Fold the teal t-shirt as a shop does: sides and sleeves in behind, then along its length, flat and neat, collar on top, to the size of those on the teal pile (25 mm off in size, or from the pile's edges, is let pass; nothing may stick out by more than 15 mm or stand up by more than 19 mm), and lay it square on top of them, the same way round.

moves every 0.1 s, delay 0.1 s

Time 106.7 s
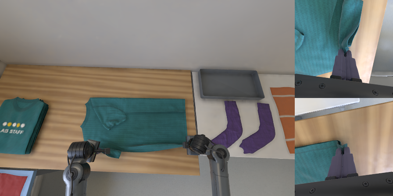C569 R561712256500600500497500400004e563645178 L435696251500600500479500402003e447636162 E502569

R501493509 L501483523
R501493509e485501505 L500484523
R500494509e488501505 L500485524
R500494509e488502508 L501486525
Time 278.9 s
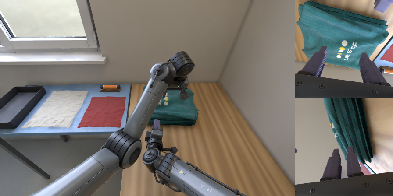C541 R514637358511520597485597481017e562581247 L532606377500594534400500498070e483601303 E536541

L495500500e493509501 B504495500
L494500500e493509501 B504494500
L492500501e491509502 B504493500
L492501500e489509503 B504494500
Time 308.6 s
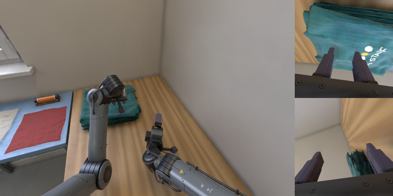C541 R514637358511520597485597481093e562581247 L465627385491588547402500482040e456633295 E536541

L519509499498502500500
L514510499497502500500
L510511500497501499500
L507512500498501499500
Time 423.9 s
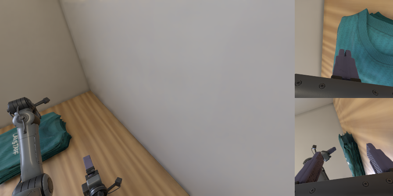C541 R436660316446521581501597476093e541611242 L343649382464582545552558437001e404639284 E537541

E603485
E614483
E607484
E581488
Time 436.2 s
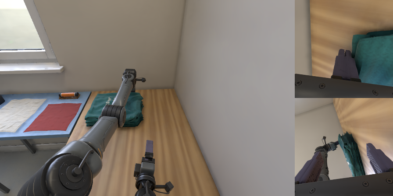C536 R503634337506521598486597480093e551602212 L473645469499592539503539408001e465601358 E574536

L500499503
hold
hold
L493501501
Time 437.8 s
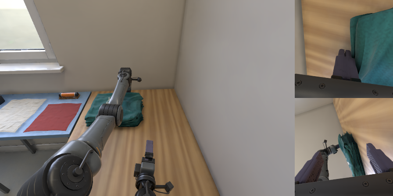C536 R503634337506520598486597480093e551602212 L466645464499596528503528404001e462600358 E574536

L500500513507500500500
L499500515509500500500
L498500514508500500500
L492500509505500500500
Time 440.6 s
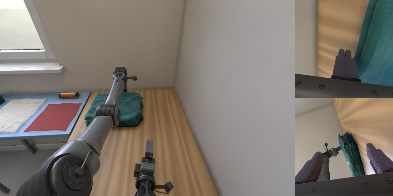C536 R503634337506521598486597480093e551602212 L458640470499592539503539408001e458600358 E574536

L498482497498500500500
L498484493496500500500
L497486487495500500500
L497488481494500499500
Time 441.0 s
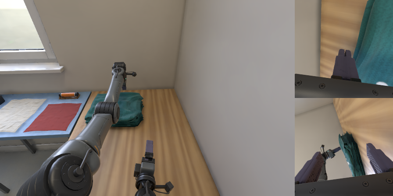C536 R503634337506520598486597480093e551602212 L457633467499594535503535406001e458598359 E574536

L498494478493500499500
L499500480494500500500
L500503484496500500500
L500505487496500500500
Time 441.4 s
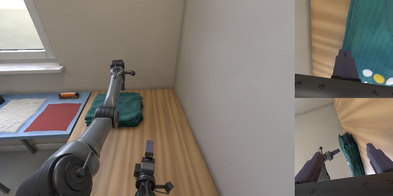C536 R503634337506521598486597480093e551602212 L457632458500596527503527404001e457605357 E574536

L500508492
L500511497
L500513500
L500514501
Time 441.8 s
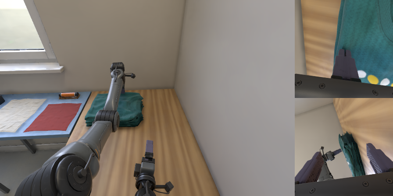C536 R503634337506521598486597480093e551602212 L456636456500597524503524403001e457608356 E574536

L500513502
L500511503
L500507504
L500504504
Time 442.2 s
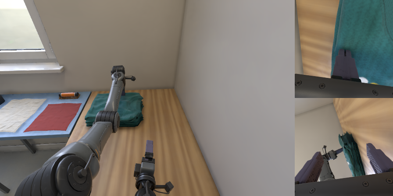C536 R503634337506521598486597480093e551602212 L456641457500597524503524403001e458608356 E574536

L499501503
L499498501
L500492500
L500486499
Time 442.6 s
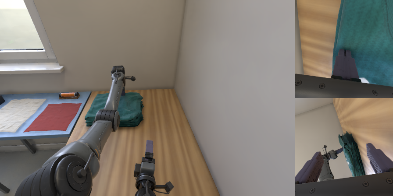C536 R503634337506521598486597480093e551602212 L456640458500597524503524403001e458607356 E574536

L500482498
L502482497
L509487496
L517493496
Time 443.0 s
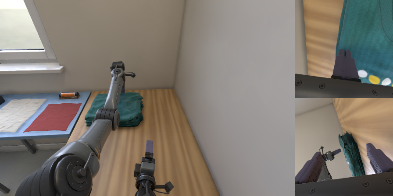C536 R503634337506520598486597480093e551602212 L458632457500597525503525403001e458606356 E574536

L519499497
L515502498
L508506499
L502510500
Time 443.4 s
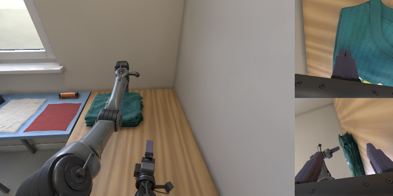C536 R503634337506521598487597480093e551602212 L464633456500597525503525403001e461607356 E574536

L500514501
L500515501
L500513502
L500511503
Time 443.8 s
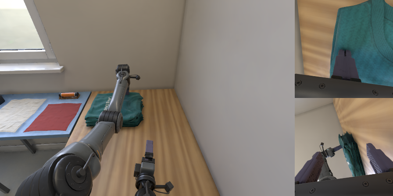C536 R503634337506521598487597480093e551602212 L464639456500597524503524403001e461608355 E574536

L499507504
L499504503e496498502
L500501503
L499498502
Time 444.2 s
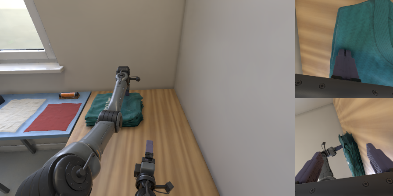C536 R503634337506521598486597480093e551602212 L464641458499597524503524403001e460608356 E574536

L500492500
L501486499
L500482498
L501481497
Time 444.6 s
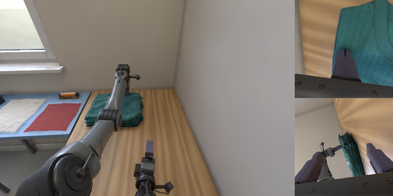C536 R503634337506521598487597480093e551602212 L464636457500597525503525403001e460606356 E574536

L508486497
L516492498
L518498498
L516502499
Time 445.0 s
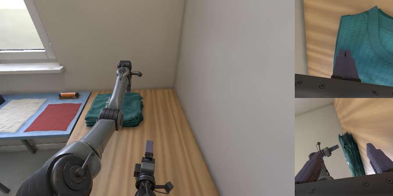C536 R503634337506520598487597480093e551602212 L470632456500597525503525403001e462605356 E574536

L509503500
L503501500
hold
hold
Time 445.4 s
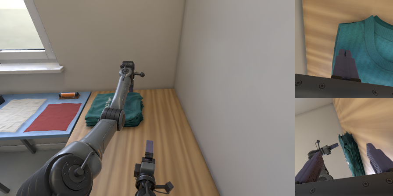C536 R503634337506521598486597480093e551602212 L472632456500597525503525403001e464605356 E574536

L500505500
L500510499
L500514499
L500515501
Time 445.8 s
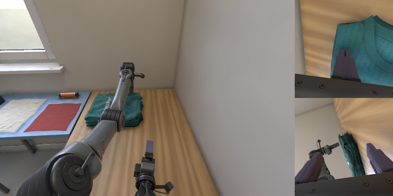C536 R503634337506521598487597480093e551602212 L472635456500597525503525403001e464606356 E574536

L500514502
L500511503
L500508504
L500504504
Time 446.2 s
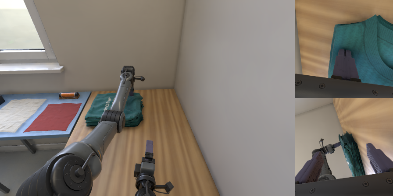C536 R503634337506521598486597480093e551602212 L472641457500597524503524403001e464608355 E574536

hold
L499498501
L499492500
L500486500
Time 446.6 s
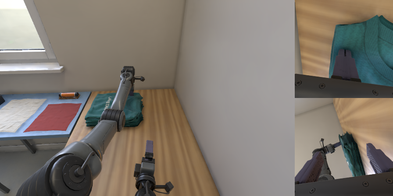C536 R503634337506521598486597480093e551602212 L472641458500597524503524403001e464606356 E574536

L500481499
L500479499
L501482505503500500500
L501486513506500500500
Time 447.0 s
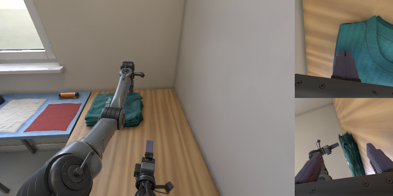C536 R503634337506521598486597480093e551602212 L472632458500596526503526404001e464603357 E574536

L501488519508500500500
L501490521508500500500
L501493519508500500500
L500495515507500500500
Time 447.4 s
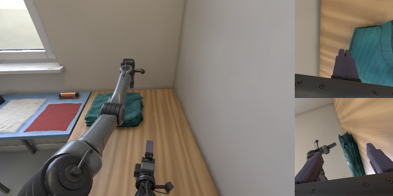C536 R503634337506520598486597480093e551602212 L472628467499593537503537407001e464598359 E574536

L500497510505500500500
L501498506503500500500
L501499503502500500500
hold
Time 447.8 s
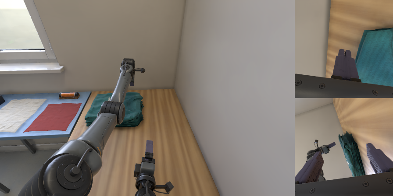C536 R503634337506520598486597480093e551602212 L473626470499591542503542410001e464598359 E574536

hold
hold
L500499500
R500501500e499497500 L500495500e499496500
Re497494501 L500491500e499491500
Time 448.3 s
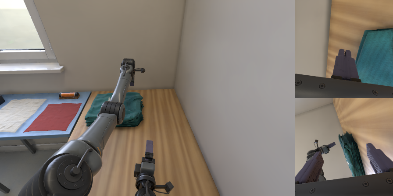C536 R503635337506521598486597480093e551601212 L473626470499590543503543410001e464597359 E574536

Re496493501 L500488500e499488500
Re496492501 L500487500e500486500
Re495490502 L500484500e500484500
Re495489502 L500482500e500481500
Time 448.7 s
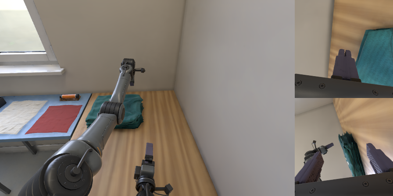C536 R503641337506520598487597480093e549603213 L472626470499590543503543410001e464597359 E574536

Re494489502 L500481500e500480500
Re493488502 L500480500e500480500
Re493489502 L500480500e500480500
Re493490501 L500481500e500481500
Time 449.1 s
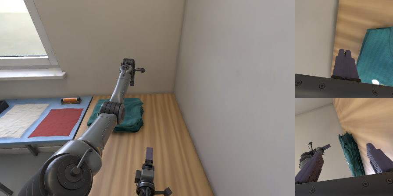C536 R503649337506520598486597480093e546607214 L473626470499590543503543410001e464597359 E574536

R500500500e494490501 L500483500e500482500
Re494492501 L500485500e500484500
Re495493501 L500487500e500487500
Re496494501 L500490500e500490500
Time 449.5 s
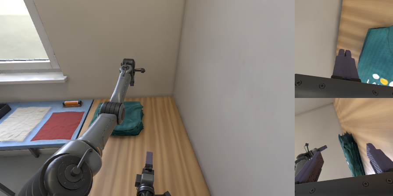C536 R503657337506520598486597481093e543611214 L473627470499590543503543410001e464597359 E574536

R500499500 L500493500e500493500
hold
L500499500
hold
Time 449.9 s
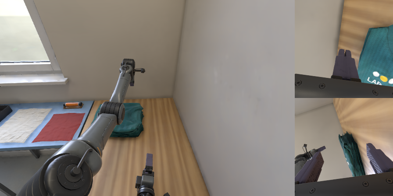C536 R503659337506521598487597480093e543612214 L472627470499590543503543410001e464598359 E574536

hold
R500500500
hold
L500501495
L498503489499500501500
L497505483
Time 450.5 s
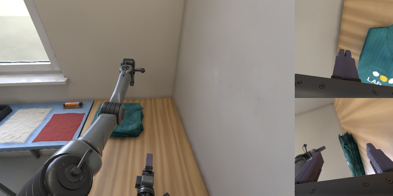C536 R503659337506520598486597480093e543612214 L472627468499591542503542410001e463602358 E574536

L497506479498500500500
L496507476
L495507475498500500500
L495509473497500500500
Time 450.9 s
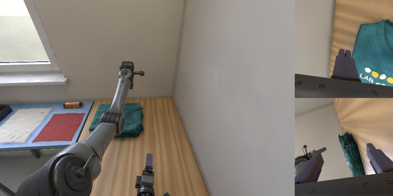C536 R503659337506521598486597480093e543612214 L471629459499591541503541409001e462615352 E574536

L495509472
L495508472498500501500
L495508473497500501500
L496507475
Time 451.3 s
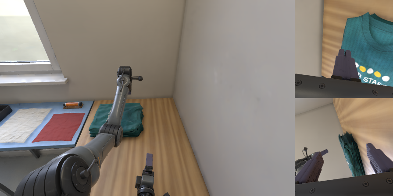C536 R503659337506521598486597480093e543612214 L468633446499593538503538407001e460626346 E574536

L496507477498500500500
L496506480498500500500
L497505483498500500500
L499503490
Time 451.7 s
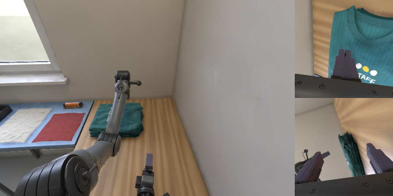C536 R503659337506521598486597480093e543612214 L467636438499593536503536407001e458631341 E574536

L500501497
hold
hold
L495503499499500500500
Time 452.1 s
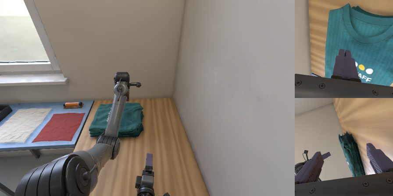C536 R503659337506521598487597480093e543612214 L466637435499594535503535406001e457633340 E574536

L489506498498500500500
L485509497498500500500
L482510497498500500500
L480511497497500500500
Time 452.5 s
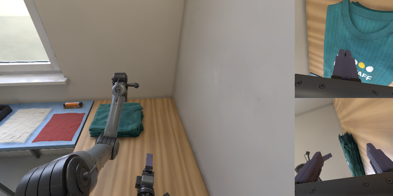C536 R503659337506521598486597480093e543612214 L461639434499595532503532405001e456634339 E574536

L479511497497500500500
L479511497497500500500
L479512497497500500500
L480511497497499500500
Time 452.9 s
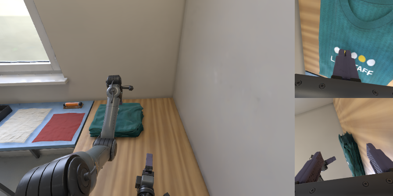C536 R503659337506521598486597480093e543612214 L452644433499596528503528404001e453635338 E574536

L481510498
L484508498498500500500
L488506498
L493503499
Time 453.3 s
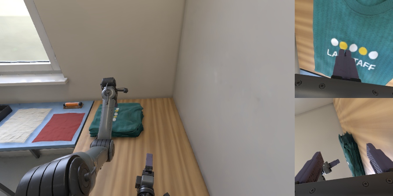C536 R503659337506521598486597480093e543612214 L444649432499597525503525403001e451635337 E574536

L498501500
hold
hold
hold
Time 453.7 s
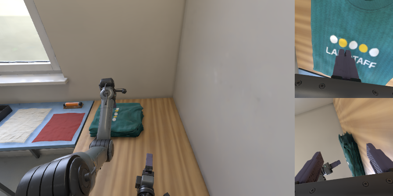C536 R503659337506521598487597480093e543612214 L443649432499597525503525403001e451635337 E574536

hold
L502504502
L504509505
L505512508
L505513509
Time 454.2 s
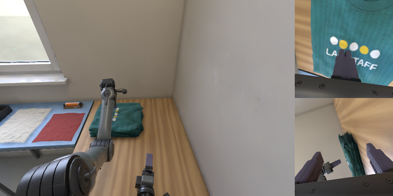C536 R503659337506521598486597480093e543612214 L444652433499597524503524403001e452635338 E574536

L505512508
L505511506
L503513504
L500516502
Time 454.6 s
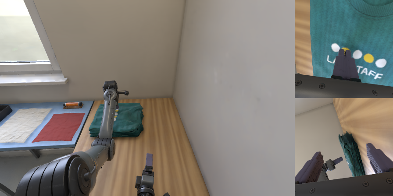C536 R503659337506521598486597480093e543612214 L446656436499597524503524403001e452635338 E574536

L499515500
L500514498
L500513499
L500512499
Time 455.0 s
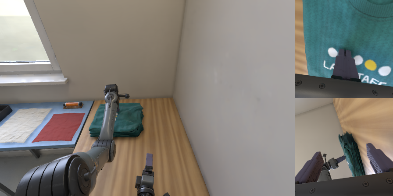C536 R503659337506521598486597480093e543612214 L447664436499597524503525403001e453636336 E574536

L500507499
hold
L500494500
L500487500
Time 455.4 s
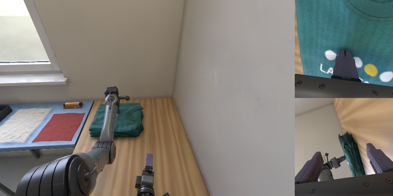C536 R503659337506521598486597480093e543612214 L446666436499597525503525403001e453637336 E574536

L500483501
L500483499
L502485490
L503489481501500501500
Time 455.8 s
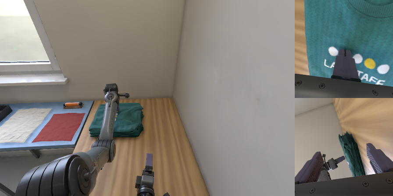C536 R503659337506520598487597480093e543612214 L447660436499597525503525403001e453636337 E574536

L504495472502500501500
L504499468503500500500e503522474
L504502472
L503504479502500500500
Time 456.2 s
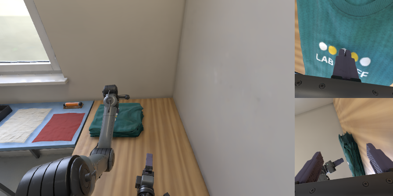C536 R503659337506521598486597480093e543612214 L448656423498596528503528404001e453645326 E574536

L501508489
L500512496
L500513499
L500512500
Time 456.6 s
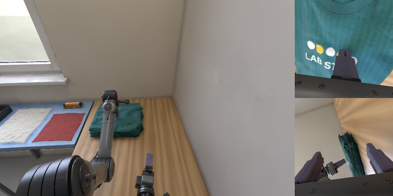C536 R503659337506521598486597480093e543612214 L449660419498596530503530405001e453648321 E574536

L500512499
L500511499
L500508499
L500502500
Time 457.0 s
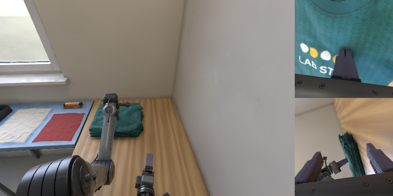C536 R503659337506521598487597480093e543612214 L449665419498596529503529404001e453649319 E574536

L500494500
L501487500
L501484500
L501484500
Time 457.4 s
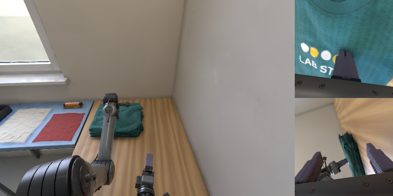C536 R503659337506521598486597480093e543612214 L449662418498596530503530405001e453648321 E574536

L504485497502500500500
L509486495506500500500
L514489492508500500500
L516492490508500500500
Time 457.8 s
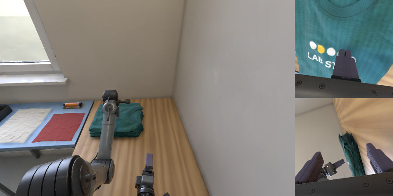C536 R503659337506520598486597480093e543612214 L452655417498594535503535406001e453650318 E574536

L515494492507500500500
L512495494505500500500
L507497497
hold
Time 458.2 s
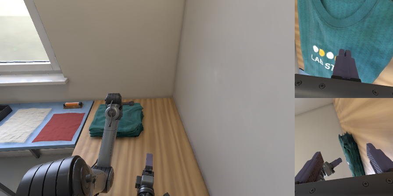C536 R503659337506521598486597480093e543612214 L458653414498590544503544410001e453652314 E574536

L500500500500500500500
hold
hold
R502500499 L502501500 B500500501
R505500499500501500500 L506500500500501500500 B499501503
